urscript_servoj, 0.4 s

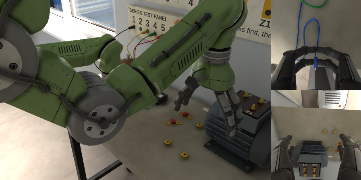R joints 13 -36 66 88 105 165 2, 375 -264 207, 0 0 -100, 0 100 0, 126, tips 18 -74 147, 18 74 147, -18 74 147, -18 -74 147. L joints -23 -38 62 64 147 105 -100, 363 78 41, 2 -1 -100, 1 -100 1, 0, tips 18 7 130, 18 -4 130, -18 -11 129, -18 12 129. Torso joints 804. Base. Camera -78 -494 577, 59 62 -52, 71 -70 -3
servoj([0.2205, -0.6308, 1.1539, 1.5407, 1.8278, 2.8804, 0.0366]) # right
rq_move(0) # right
set_thumb([0.018, -0.074, 0.147]) # right
set_index([0.018, 0.074, 0.147]) # right
set_middle([-0.018, 0.074, 0.147]) # right
set_ring([-0.018, -0.074, 0.147]) # right
servoj([-0.3960, -0.6704, 1.0839, 1.1236, 2.5706, 1.8288, -1.7407]) # left
rq_move(255) # left
set_thumb([0.018, 0.007, 0.130]) # left
set_index([0.018, -0.004, 0.130]) # left
set_middle([-0.018, -0.011, 0.129]) # left
set_ring([-0.018, 0.012, 0.129]) # left
set_torso([0.804])
set_base([0.000, 0.000, 0.0000])

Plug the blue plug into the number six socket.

servoj([0.2203, -0.6304, 1.1529, 1.5416, 1.8280, 2.8801, 0.0370]) # right
servoj([-0.3064, -0.6249, 1.1690, 1.1899, 2.4469, 2.0879, -1.2335]) # left
set_thumb([0.018, -0.005, 0.122]) # left
set_index([0.018, 0.014, 0.117]) # left
set_middle([-0.018, 0.007, 0.118]) # left
set_ring([-0.018, -0.006, 0.118]) # left
